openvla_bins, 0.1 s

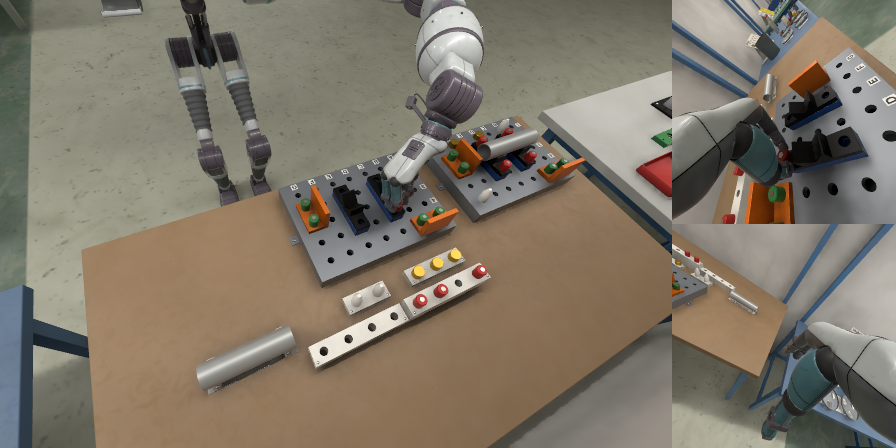R -605 -215 492, -9 52 85, 38 80 -46, 119, tips 21 -14 152, 30 130 154, 6 130 155. L 149 -51 726, 5 70 71, 73 -51 45, 9, tips 20 -37 153, 24 -75 155, 9 -56 79. Base. Camera 674, 9 -52 -85

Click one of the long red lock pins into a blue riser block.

128 128 128 128 128 128 255 128 128 128 128 128 128 128 128 128 128 129 128 128 128 128 0 128 128 128 128 128 128 128 128 128 128 128 128
